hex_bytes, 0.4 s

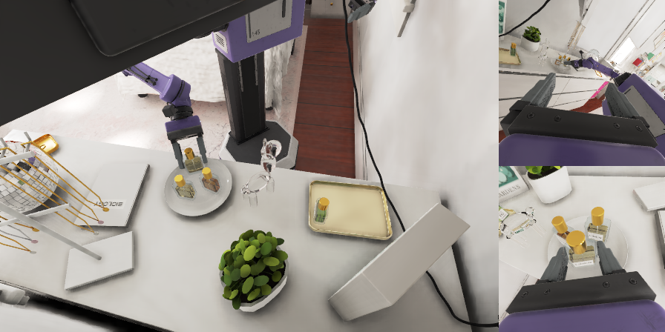R -198 547 427, 21 58 -79, -97 1 -25, 56. L 250 329 826, -79 7 -60, -59 -35 73, 94. Camera 619, -6 80 59, 100 7 0

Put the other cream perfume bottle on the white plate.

74A8168777DE800809893800800800800800800000
